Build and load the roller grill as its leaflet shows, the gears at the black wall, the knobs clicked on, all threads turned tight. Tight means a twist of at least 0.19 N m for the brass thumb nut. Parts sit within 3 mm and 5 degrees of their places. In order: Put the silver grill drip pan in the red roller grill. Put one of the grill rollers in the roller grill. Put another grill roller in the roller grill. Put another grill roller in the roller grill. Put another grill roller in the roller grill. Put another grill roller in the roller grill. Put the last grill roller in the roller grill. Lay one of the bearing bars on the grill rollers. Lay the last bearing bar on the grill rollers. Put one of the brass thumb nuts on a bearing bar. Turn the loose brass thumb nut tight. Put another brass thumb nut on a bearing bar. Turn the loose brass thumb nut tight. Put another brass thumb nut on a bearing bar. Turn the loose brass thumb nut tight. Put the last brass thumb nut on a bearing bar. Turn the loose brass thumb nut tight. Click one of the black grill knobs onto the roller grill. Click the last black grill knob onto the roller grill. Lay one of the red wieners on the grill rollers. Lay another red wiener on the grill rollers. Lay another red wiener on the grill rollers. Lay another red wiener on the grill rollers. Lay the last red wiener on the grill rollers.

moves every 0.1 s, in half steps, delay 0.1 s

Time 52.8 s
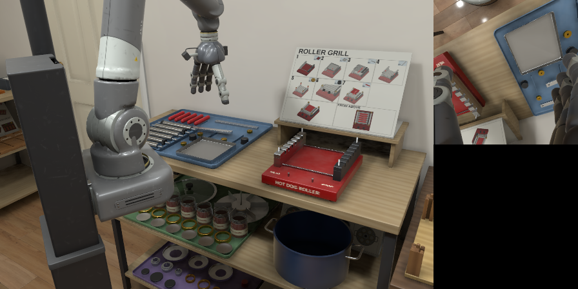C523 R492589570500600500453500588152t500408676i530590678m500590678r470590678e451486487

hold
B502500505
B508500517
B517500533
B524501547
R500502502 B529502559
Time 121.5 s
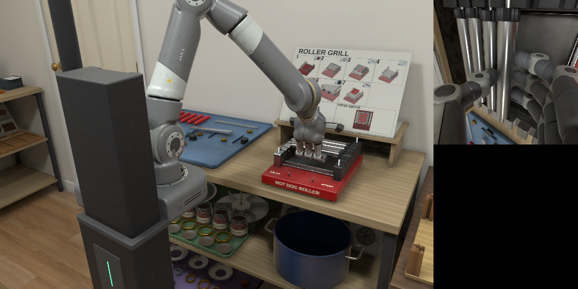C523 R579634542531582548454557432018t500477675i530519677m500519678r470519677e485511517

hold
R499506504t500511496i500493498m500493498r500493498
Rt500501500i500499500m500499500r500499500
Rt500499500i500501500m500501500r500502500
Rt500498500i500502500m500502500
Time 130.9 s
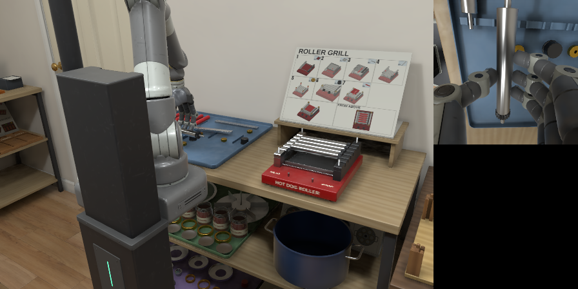C523 R462634604502600507556493583018t500477675i530518678m500518677r470519678e452508521

R604484439512500491500
R604486441513500493500
R604484439511502494500
R606484439510502492500
R606486439510500492500
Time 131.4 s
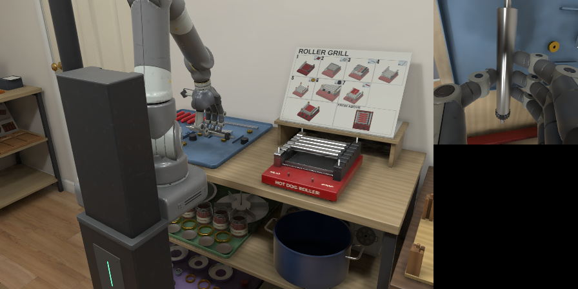C523 R491629587508598519556480581018t500477675i530518678m500518677r470519678e458503500

R606486439511500494500
R606486441513502493500
R604486441512502491500
R604486439510500492500e511502463
R604488441510500492500
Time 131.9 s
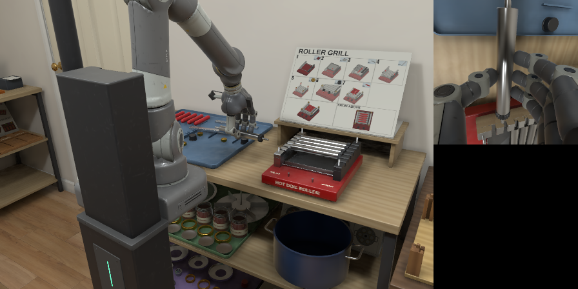C523 R519626570515594531554467577018t500477675i530518678m500518677r470519678e460503486

R604488441513502493500
R604490441513502493500
R595492445510502492500
R586494451509502492500
R575496457507500494500
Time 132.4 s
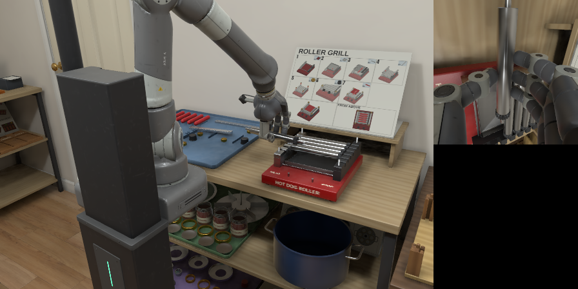C523 R546623553520589541552455572018t500477675i530518678m500518677r470519678e463503483

R562498464505500495500
R555498470505500495500
R555498468507502494500e507512611
R560504467507502494500e527522615
R568508463507500494500t500521491i500487495r500487495e550532608
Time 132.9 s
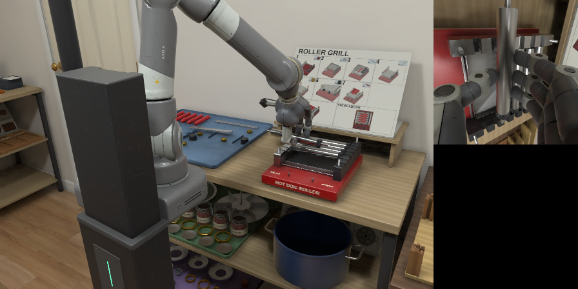C523 R563622543524585546551448569018t500477675i530518678m500518677r470519678e466504505

R560512465507500496500e557532576
R540518477505500497500e548522535
R520516488503500497500
hold
hold
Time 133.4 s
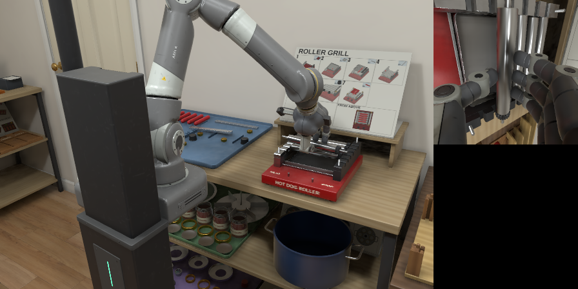C523 R574626537526582550549444566018t500477675i530518678m500518677r470519677e478511522

hold
hold
hold
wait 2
R498500500
hold
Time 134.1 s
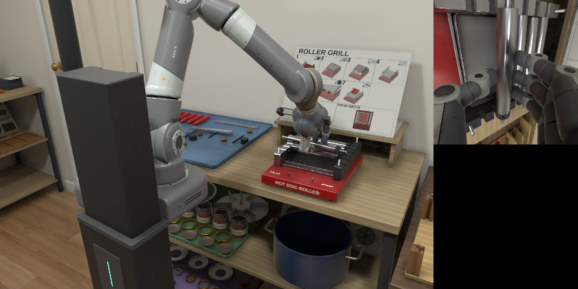C523 R574626537527582550549444566018t500477675i530518678m500518677r470519677e478511522

hold
hold
R502508500500502500500
R503518497
R505522497
R509518494
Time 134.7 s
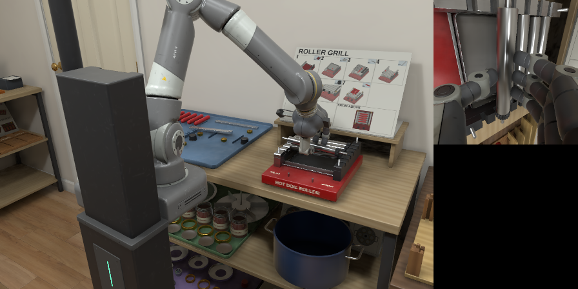C523 R574628537527582550550444566018t500477675i530518678m500518677r470519677e479512523

R505518495500500498500
R500518500497500497500
R498518500494502493500
R497516503494500491500
R496510501496500493500
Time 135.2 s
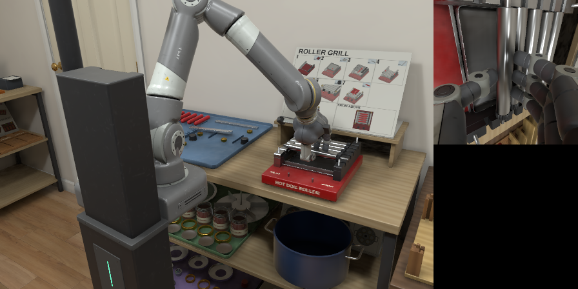C523 R575633536529583548548444567018t500477675i530518678m500518677r470518677e482513526

hold
hold
Rt500516494i500491497m500492497r500491497
Rt500506498i500497499m500497499r500497499
Rt500499500i500501500m500501500r500501500
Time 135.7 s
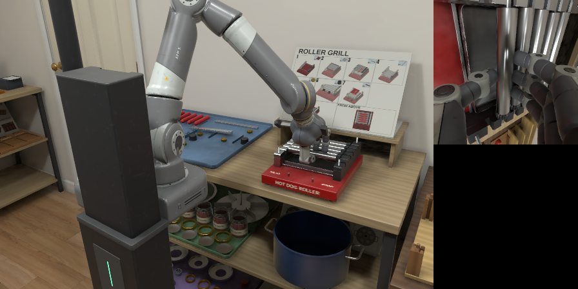C523 R575634536532582547547443568018t500477675i530518677m500518677r470518677e481513526

Rt500498500i500502500m500502500r500502500
R500498502
R500486502
R498472502
R489458504t500502499
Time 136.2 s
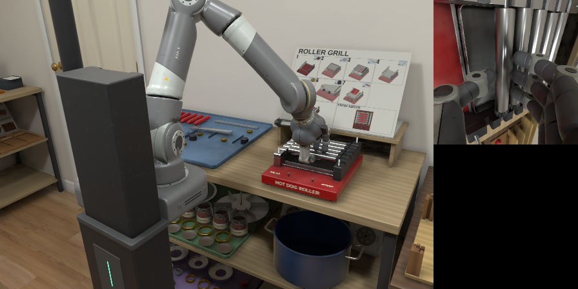C523 R575633536532582547547443568023t500473675i530519677m500520677r470520677e480512525

R479450508e450476457
R477458507t500502500i500504500m500503500r500503500
R481472506t500501501i500504501m500504501r500503501
R493488504t500500501r500503501
Rt500499501
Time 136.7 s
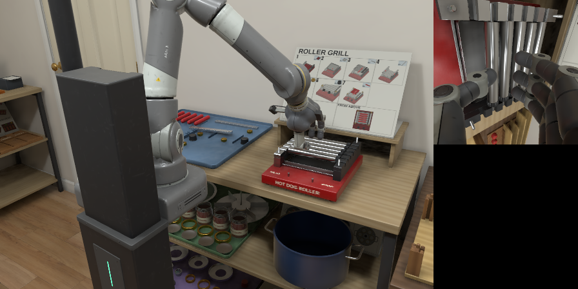C523 R570623538532582547547443568024t500475675i530522677m500522677r470522677e469507514

R500500500i500501500
Rr500501500
R498496500
R493484506498500500500
R484474510497500503500
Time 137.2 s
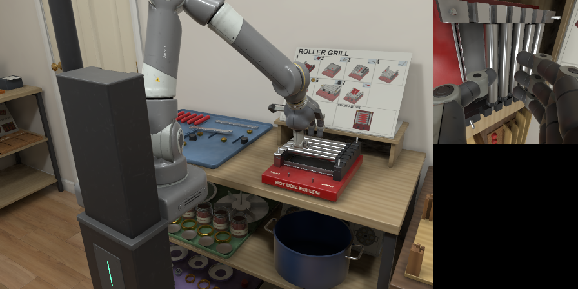C523 R570621538532582547547443568026t500474676i530524678m500523678r470524678e467506511

R476478511e471492480
R474490514497500503500e471498510
R471496516495498503500e468504531
R470494514e463510547
R472494514497500503500
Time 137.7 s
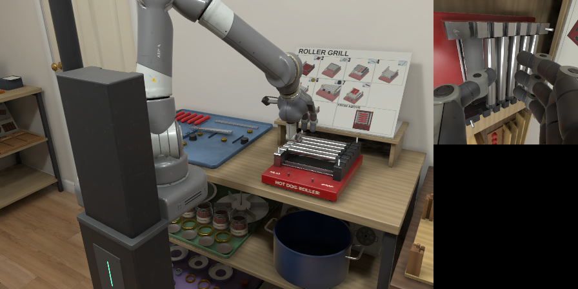C523 R564618542530585544548447570026t500474676i530524678m500524678r470524678e460505512

R467494517495500503500
R445498528493500506500
R420500539490500508500
R406502549488500509500
R397508553486498509500
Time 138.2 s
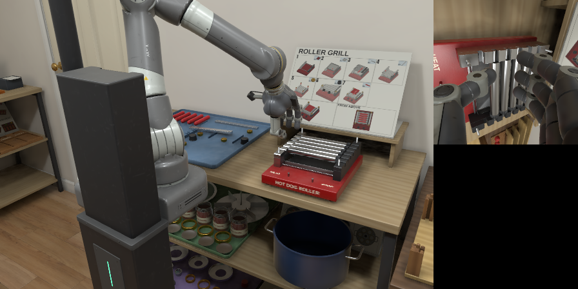C523 R550616548527588539550453573026t500474676i530524678m500524678r470524678e444511528

R393512554486498511500
R393514555486498511500
R393516554484498512500
R393518554484500512500
R391518556486500513500
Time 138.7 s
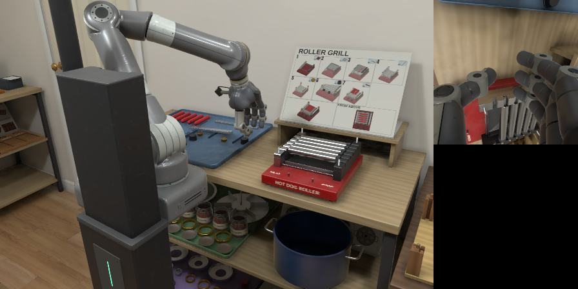C523 R521619563519595526553467579026t500474676i530524678m500524678r470524678e413527539

R393518555486498513500
R395520553484498512500e440544488
R397520553484498512500e447546493
R397520553486500511500e452548496
R395520553486500513500e462540494
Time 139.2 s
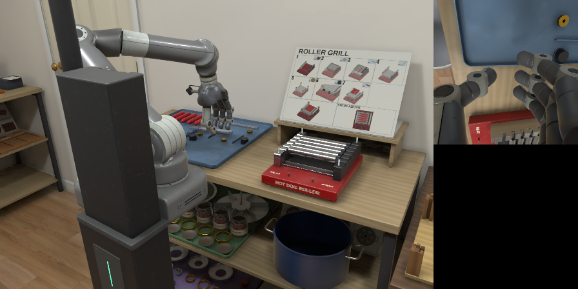C523 R492624579510599513555483582026t500474676i530524678m500524678r470524678e393542537

R393520554486498513500e472530492
R393522555486498513500
R393522555484500512500
R393520555484500512500e490518502
R391520556486500511500e499506504
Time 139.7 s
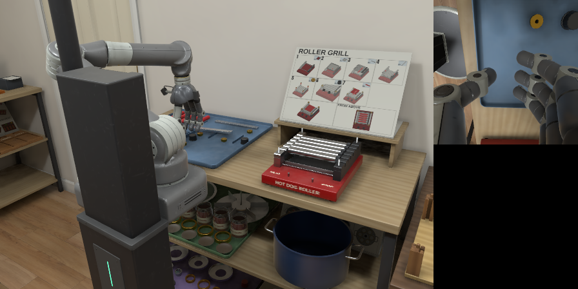C523 R463629594501600499555500583026t500474676i530524678m500524678r470524678e384551535

R393520555486500513500e506500509
R393518555486498513500e506508519
R393520555486498511500e505516525
R399520552486500511500e508518529
R410518546488500511500e511518530
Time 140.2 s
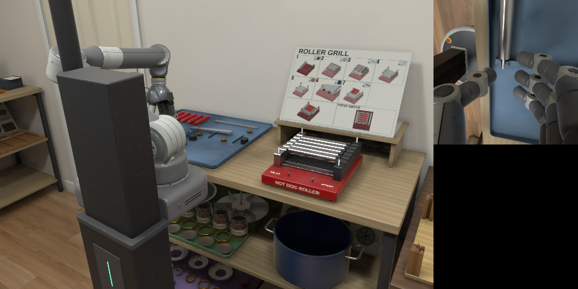C523 R434634609492599485554517583026t500474676i530524678m500524678r470524678e384555538

R428514538492500510500e510514527
R449508527495500507500e507512521
R473504516497500505500
R491502506
hold
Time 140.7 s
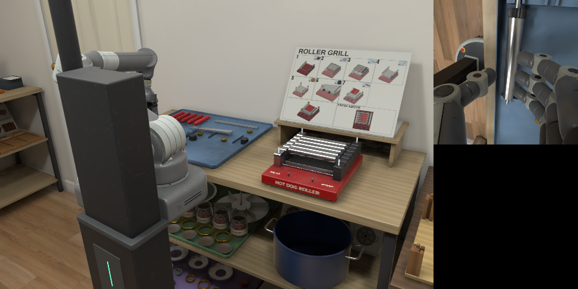C523 R416638618487596477553526581026t500474676i530524678m500524678r470524678e385559544

hold
hold
R500514500500502502500
R500528502
R502538502500502500500
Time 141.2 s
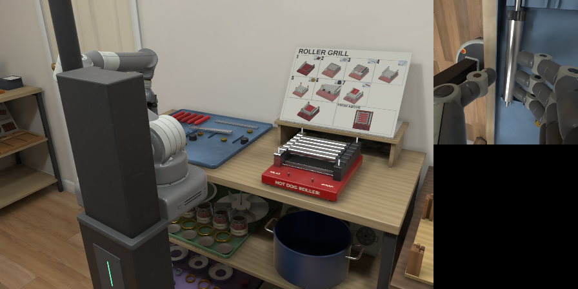C523 R416639618485596478553527581026t500474676i530524678m500524678r470524678e385560545

R502540500
R500536500
R500526500
R502514500
hold
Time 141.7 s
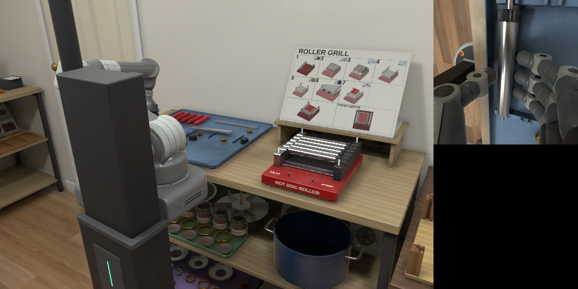C523 R416649619485596477554527580026t500474676i530524678m500524678r470524678e384565546

R500500500
hold
Rt500504500i500496500m500496500r500496500
Rt500505500i500495500m500495500r500495500
Rm500495500r500495500
Rt500499500i500499500m500499500r500495500
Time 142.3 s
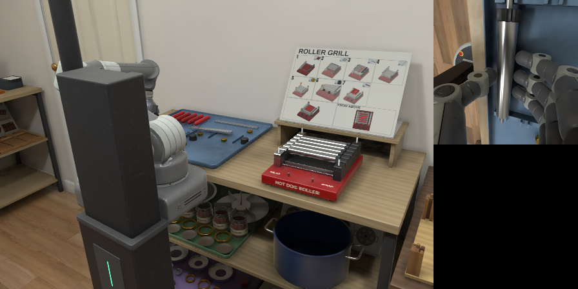C523 R416649618485596478554527580022t500476676i530521678m500521678r470521678e384565546

Rt500505498i500498499m500497499r500498499
Rt500515494i500493497m500493497r500493497
Rt500524490i500489496m500488496r500490496
Rt500525489i500488496m500487495r500488495
Ri500488496
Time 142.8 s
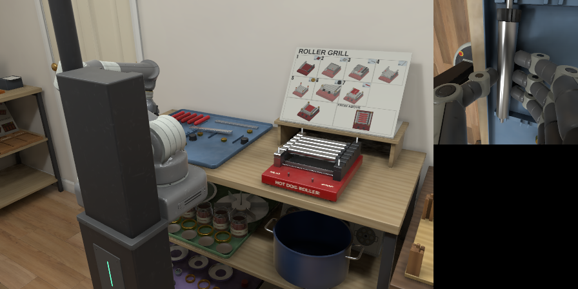C523 R416649619485596478554527580019t500477675i530520678m500520678r470519678e384565546

Ri500487496
hold
Rr500487496
hold
R500496500e498504498
R500482500e499496496
R503466497500502500500e505482495
R518458490500510502500
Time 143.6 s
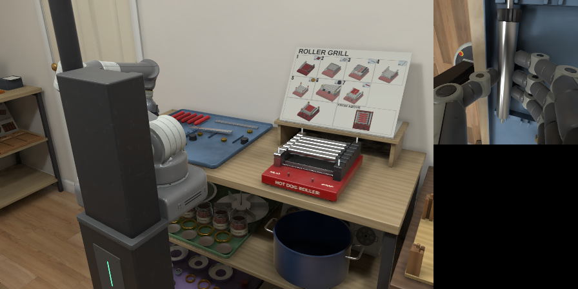C523 R416648619485596478554527580018t500478675i530520678m500520678r470519678e384565546

R537458480498520502500
R562462466497536503500
R586466453495548503500e517474504
R603470445493556504500e523478511
R608472442493562504500e530476518
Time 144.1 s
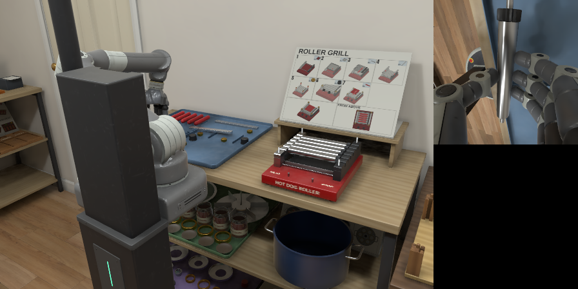C523 R429637611478596481572529563018t500478675i530520678m500520678r470519678e387557545

R612474439493564506500e536476523
R611474437495564505500e541478528
R612478439495562505500e545480531
R608478440495560507500e553480536
R608480440497560507500
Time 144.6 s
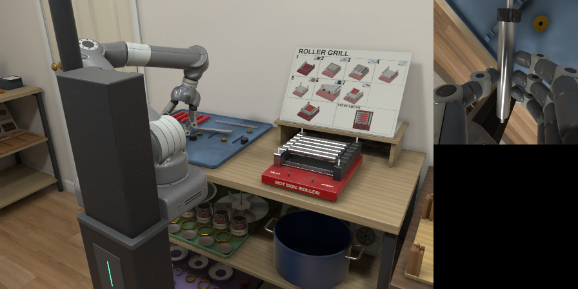C523 R458630594465593495593536510018t500478675i530520678m500520678r470519678e397551551

R608480440497562507500
R609480438499562506500
R609480438499562504500e579490543
R609480436499564504500e583496544
R609482438501564506500e592494540
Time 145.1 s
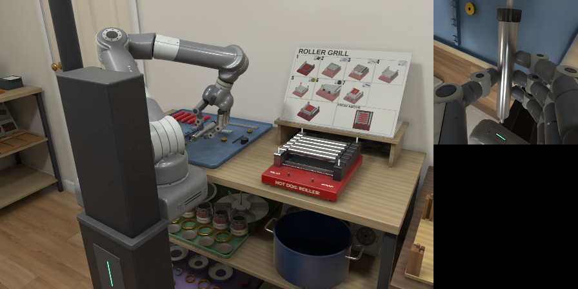C523 R488625577461591517580542457018t500478675i530520678m500520678r470519678e417546561

R609484438503562505500e600496536
R609486436503564503500
R607488436503564503500
R607488438503564503500
R610490440505564503500
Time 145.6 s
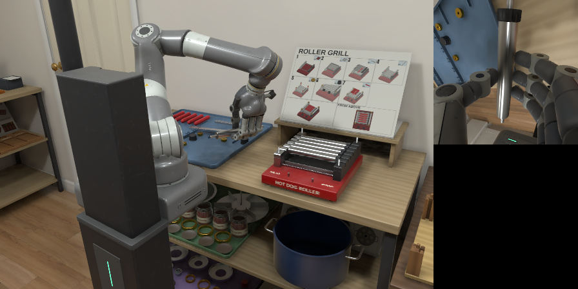C523 R517620560474588540538548421018t500478675i530520678m500520678r470519678e446545570

R606494439504564501500e603536521
R604498441506564499500e599550522
R602500443506562499500e594556519
R602504443506562499500
R599510446506560499500
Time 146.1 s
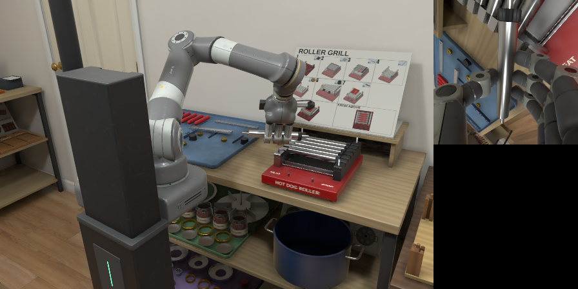C523 R550619541504584553480553418018t500478675i530520678m500520678r470519678e480557574

R586518453503552497500
R570524463503544495500e551570510
R544528478502528498500e530552508
R522528489502514498500t500522491i500487495r500487495e516542509
R508518498500506498500
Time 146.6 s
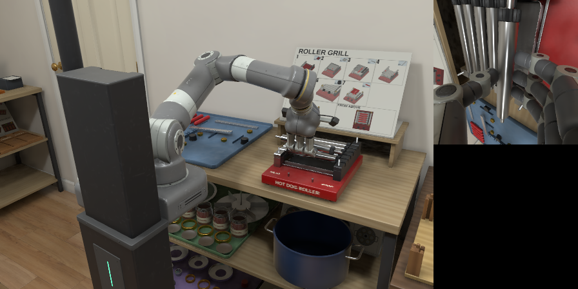C523 R569625530525583551451556433018t500478675i530520678m500520678r470519678e494572575

R500506502
hold
hold
R502508502500500498500
R504516501
